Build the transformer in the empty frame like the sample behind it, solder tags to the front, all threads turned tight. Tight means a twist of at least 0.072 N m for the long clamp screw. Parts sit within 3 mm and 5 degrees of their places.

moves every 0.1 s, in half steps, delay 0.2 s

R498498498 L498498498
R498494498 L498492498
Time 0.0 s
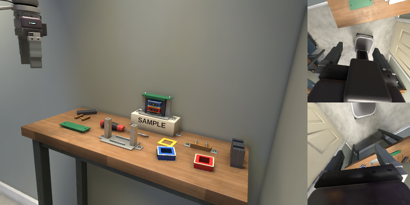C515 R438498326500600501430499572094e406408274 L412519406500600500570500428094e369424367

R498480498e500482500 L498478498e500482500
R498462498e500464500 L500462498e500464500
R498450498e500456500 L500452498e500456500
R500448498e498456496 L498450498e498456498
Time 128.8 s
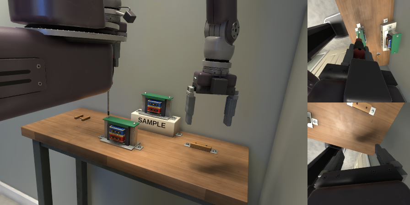C515 R541546380500600500600500507094e520426359 L468517414500600500577500563031e428411385

L496508502504514504500
L496508500
L498508498
L496508498
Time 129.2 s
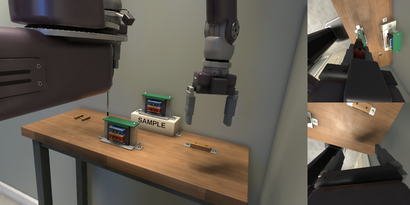C515 R541546380500600500600500507094e520426359 L468518415498600502583501556031e430412385

L496506498500500500500
hold
hold
hold
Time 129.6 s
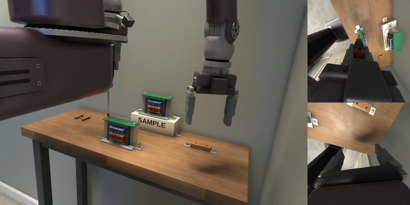C515 R541546380500600500600500507094e520426359 L468519415498600503583500556031e430412385

L496504498500548500500
L494502498500598500500
L494502498500618500500
L494502498500620500500
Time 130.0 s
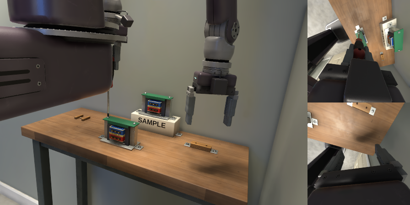C515 R541546380500600500600500507094e520426359 L468519415499600503594500535031e429412385

L494502498500620502500
L494502500500620502500
L494502500500620502500
L494502500500620500500
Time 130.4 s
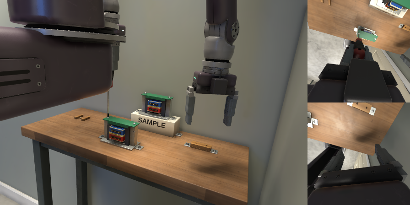C515 R541546380500600500600500507094e520426359 L468519415502600503586500450031e428412385

L494502500500622500500
L496502500500622502500
L496502500500620502500
L496502500500620500500
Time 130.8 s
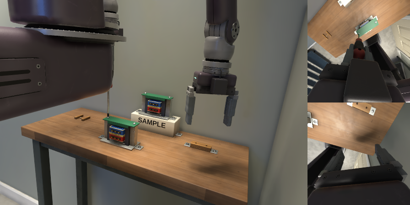C515 R541546380500600500600500507094e520426359 L468519415504600500515499401031e428412386

L496502500500620500500
L498502500502620500500
L498502500502620500500
L498502500500620500500
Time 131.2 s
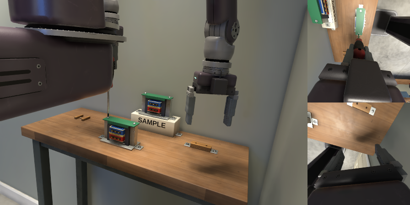C515 R541546380500600500600500507094e520426359 L468519415503600497433500426031e428412387

L498502500500620500500
L498502500500622500500
L498502498500622500500
L498502498500612500500
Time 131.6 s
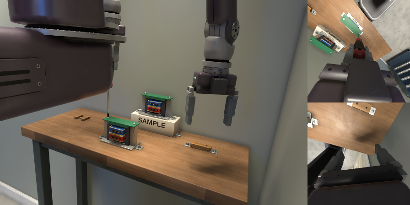C515 R541546380500600500600500507094e520426359 L468519416500600497400500505031e429413387

L498502498500570500500
L498502498500528500500
hold
hold
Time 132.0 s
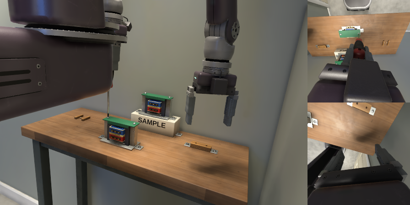C515 R541546380500600500600500507094e520426359 L469519415498600497423500564031e430413387

L496496498500492500500
L496492498500478500500
L496488500500442500500
L496490500500406500500
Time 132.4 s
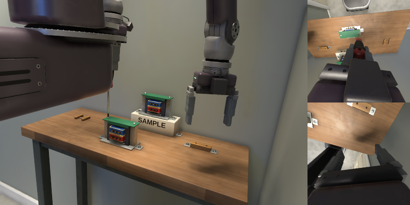C515 R541546380500600500600500507094e520426359 L468519415498600497421500561031e430413387

L494492498500388500500
L494496498502384500500
L496498498502384502500
L496498498500384502500
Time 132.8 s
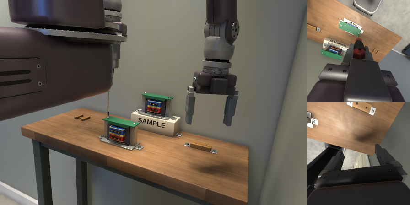C515 R541546380500600500600500507094e520426359 L468517416501600497400500496031e428412386

L496498498500384500500
L496500498500392500500
L496504496500432500500
L498508498
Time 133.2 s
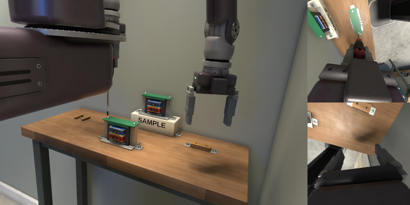C515 R541546380500600500600500507094e520426359 L468517416502600498430500429031e427411386

L498508498
L498508498500506500500
L498508498500538498500
L496506500500572500500
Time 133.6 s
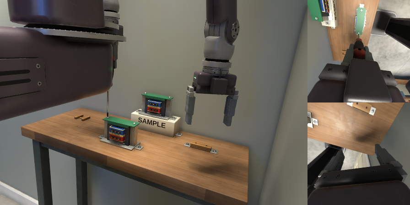C515 R541546380500600500600500507094e520426359 L468518415502600498454500411031e428412386

L496502500500588500500
L496502500500592500500
L498502500500592500500
L498502500500594500500
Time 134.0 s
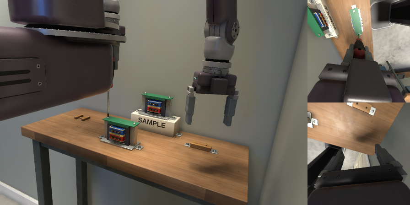C515 R541546380500600500600500507094e520426359 L468519415502600497421500438031e428413387

L498502498500594500500
L498502498500586500500
L498502498500556500500
hold
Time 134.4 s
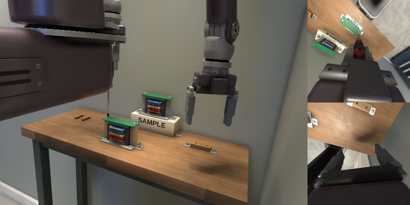C515 R541546380500600500600500507094e520426359 L468519416500600497400500508031e429413387

hold
L496502498500504500500
hold
hold
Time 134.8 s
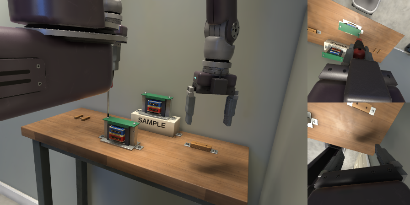C515 R541546380500600500600500507094e520426359 L468519416499600497403500524031e429413387

L496494498500494500500
L498486498500484500500
L504478498500464500500
L509478493500444500500
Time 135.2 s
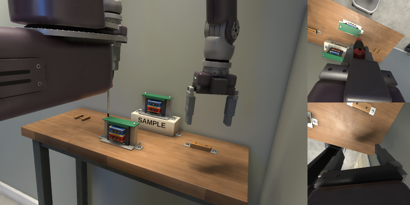C515 R541546380500600500600500507094e520426359 L468519416500600497402500521031e429413387

L513484491500420500500
L517492491502400500500
L519498490502390500500
L519500488500388500500
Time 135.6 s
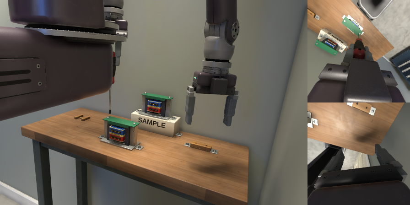C515 R541546380500600500600500507094e520426359 L471515414501600497404500472031e429412385

L517498489500388500500
L517498491500390500500
L517498491500388500500
L517500489500388500500
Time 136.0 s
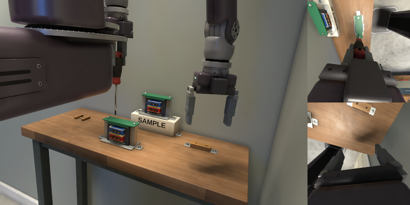C515 R541546380500600500600500507094e520426359 L476515412502600499456500410031e431412384

L517498491500388500500
L517498491500388498500
L515498489502388498500
L515500489500388500500
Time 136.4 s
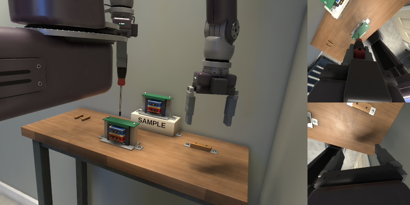C515 R541546380500600500600500507094e520426359 L480515411502600501537500407031e433413383

L517498491500388500500
L517498491500388500500
L515498489500388500500
L515498489502388498500
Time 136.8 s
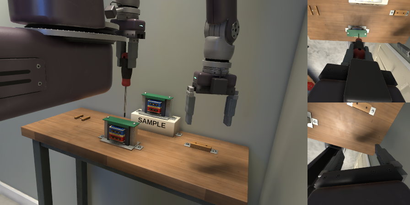C515 R541546380500600500600500507094e520426359 L484515408501600503594500465031e437415382

L517498489502388498500
L517500489500388500500
L517500489500388500500
L513498491502398500500
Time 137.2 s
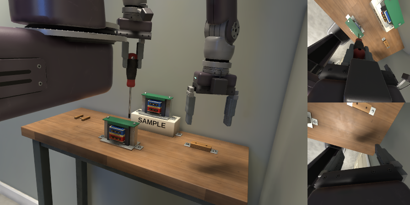C515 R541546380500600500600500507094e520426359 L488515406499600502589500547031e440417381

L507496493502436498500
L500498496
L496498498500496500500
hold
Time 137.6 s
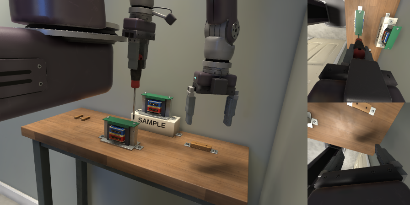C515 R541546380500600500600500507094e520426359 L491516405498600502547500588031e441418380

hold
L502504496500490500500
L504508494500482500500
L502508496502486500500
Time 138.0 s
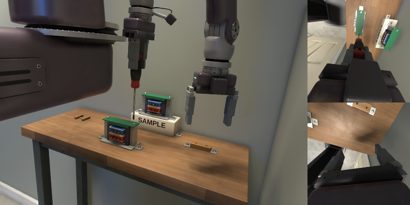C515 R541546380500600500600500507094e520426359 L491516405497600501546500589031e442418381

L498508498
L496508498
L498508498500500500500
L498504498
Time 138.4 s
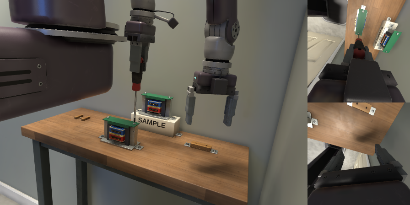C515 R541546380500600500600500507094e520426359 L492518404497600502538500592031e443420381

hold
hold
L496504498498546500500
L494504496498594500500
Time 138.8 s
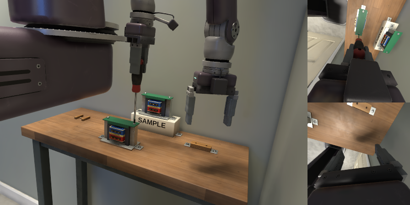C515 R541546380500600500600500507094e520426359 L492519404497600502538499592031e443420380

L494502496498612500500
L494502496498612500500
L492502497498612500500
L492502499498614500500
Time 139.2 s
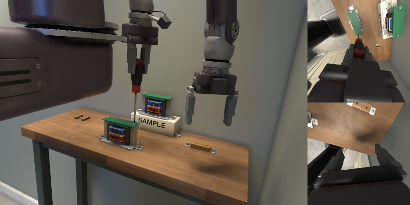C515 R541546380500600500600500507094e520426359 L492519404499600503586499551031e443419380

L492502499498614502500
L492502499500614502500
L492502499500614502500
L492502501500614502500
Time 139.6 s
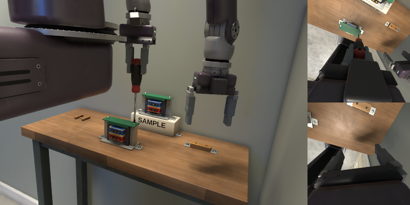C515 R541546380500600500600500507094e520426359 L491519404502600503592499460031e441418380

L492502501500614502500
L494502502500614502500
L494502502500612502500
L494502502500614500500
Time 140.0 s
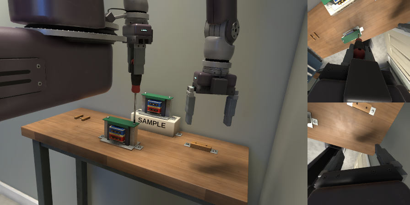C515 R541546380500600500600500507094e520426359 L491519404504600501531499405031e440417381

L496502502500614500500
L496502502502614502500
L498502500502614500500
L498502502500614500500
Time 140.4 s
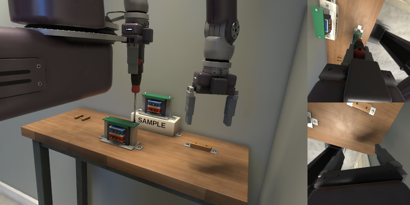C515 R541546380500600500600500507094e520426359 L491519405503600497450499413031e440418382

L498502502500614500500
L498502500500614500500
L498502498502614500500
L500502498500614500500
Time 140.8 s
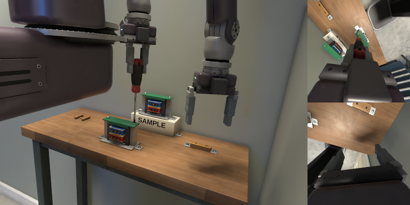C515 R541546380500600500600500507094e520426359 L491519405501600496402500478031e442420383

L500502498500616500500
L498502498500608500500
L498502498500570498500
hold
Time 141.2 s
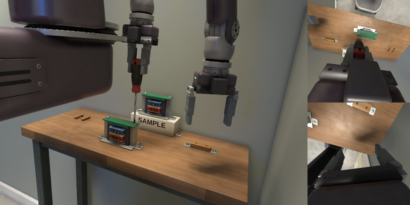C515 R541546380500600500600500507094e520426359 L492519405498600497417500556031e443421383

L496502498500506500500
hold
L496500498
L496492498500494500500
L498482500500486500500
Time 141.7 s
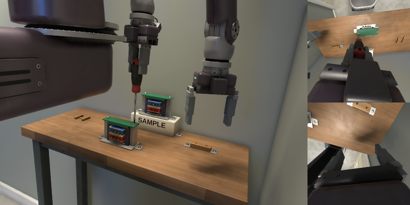C515 R541546380500600500600500507094e520426359 L492519405497600497424500565031e443421382

L500474504500482500500
L507478507502478500500
L513486515502468500500
L520494520502458500500
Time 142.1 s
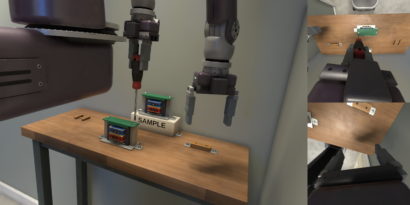C515 R541546380500600500600500507094e520426359 L493515406498600497416500555031e442419382

L524500528502444500500
L529506532502434500500
L531514532504428500500
L529520532504426500500
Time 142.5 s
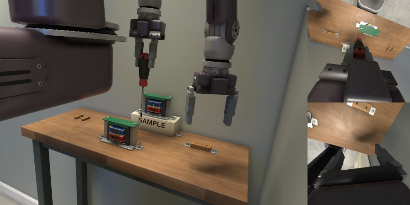C515 R541546380500600500600500507094e520426359 L498515412498600497402499518031e446424386

L524528528504424500500
L522536524504424500500
L520542520504424500500
L515544515502426498500
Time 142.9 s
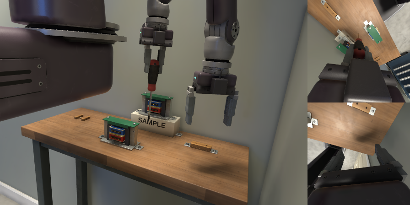C515 R541546380500600500600500507094e520426359 L505522418498600499407498462031e452432390

L509548511502428498500
L503548508502432498500
L500542504502442498500
L500534500502454500500
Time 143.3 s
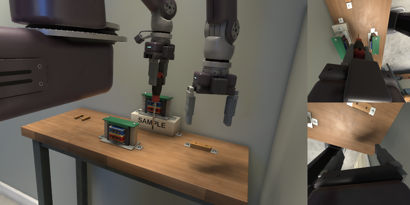C515 R541546380500600500600500507094e520426359 L508532421499600499440499420031e455440393

L498530498502468500500
L494524500502480500500
L480514506500490500500
L463510511
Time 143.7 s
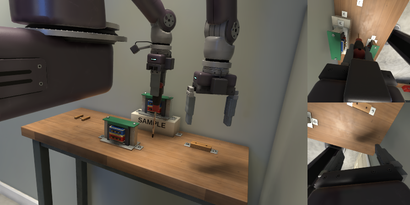C515 R541546380500600500600500507094e520426359 L508539421500600500463500407031e456445393

L443512519
L432516524
L420522527
L414528529
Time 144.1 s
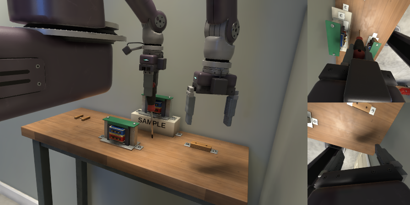C515 R541546380500600500600500507094e520426359 L499540425502600500464500407032e452440396

L412536529
L414542529
L420548525
L428552522
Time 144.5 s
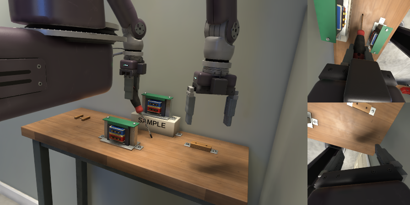C515 R541546380500600500600500507094e520426359 L481547432501600500464500407032e445439402

L437556521
L447560518
L459558513
L467554509
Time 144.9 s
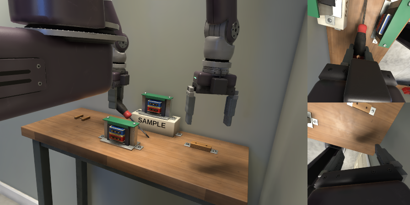C515 R541546380500600500600500507094e520426359 L468560437500600499464500407032e441445409

L475548508
L480544504
L486538503
L490532503
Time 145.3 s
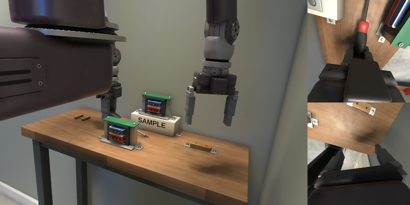C515 R541546380500600500600500507094e520426359 L463571439500600500464500407032e440453413

L492524503
L492520501
L494516498
L496512498
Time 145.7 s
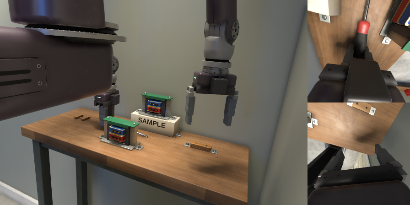C515 R541546380500600500600500507094e520426359 L462577439500600500464500407031e440458414

L498506500
L498502500500500500513
L498500500
hold
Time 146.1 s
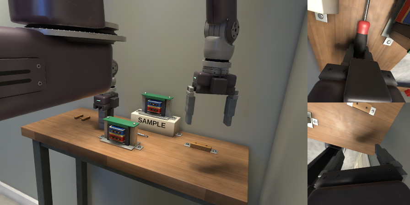C515 R541546380500600500600500507094e520426359 L461579439500600500464500407044e440460415

hold
hold
hold
L498474498
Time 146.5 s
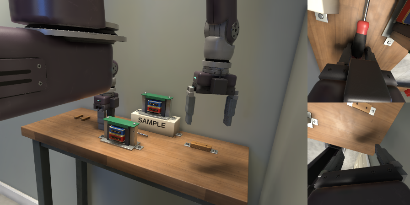C515 R541546380500600500600500507094e520426359 L461579439500600500464500407044e440460415

L498448498
L500424500
L496410498
L488404497
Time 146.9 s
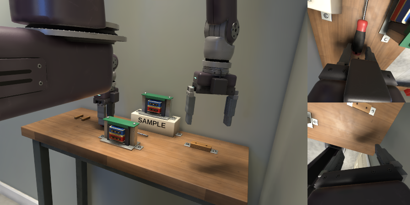C515 R541546380500600500600500507094e520426359 L461569439500600500464500407044e439451413

L475406492500500500540
L455414486500500500540
L436426481498500502536
L426438478
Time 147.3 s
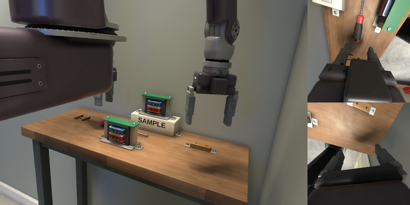C515 R541546380500600500600500507094e520426359 L456550438501600501464501407085e432433409

L426446478
L438458481
L455472484
L475486490
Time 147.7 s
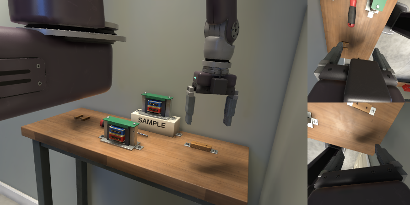C515 R541546380500600500600500507094e520426359 L442538433500600500464500407094e422421404

hold
hold
hold
hold
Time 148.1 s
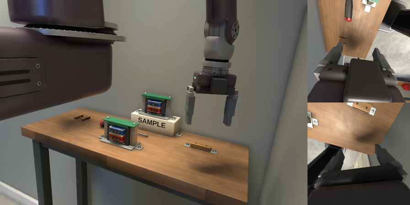C515 R541546380500600500600500507094e520426359 L439537432500600500464500407094e420419403

hold
hold
hold
hold
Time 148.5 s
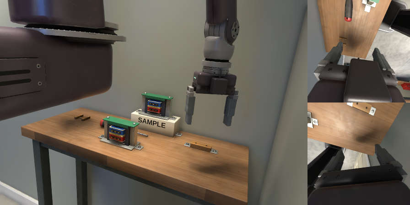C515 R541546380500600500600500507094e520426359 L439537432500600500464500407094e420419403

hold
hold
hold
hold
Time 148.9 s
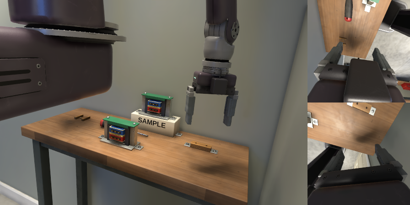C515 R541546380500600500600500507094e520426359 L439537432500600500464500407094e420419403

done
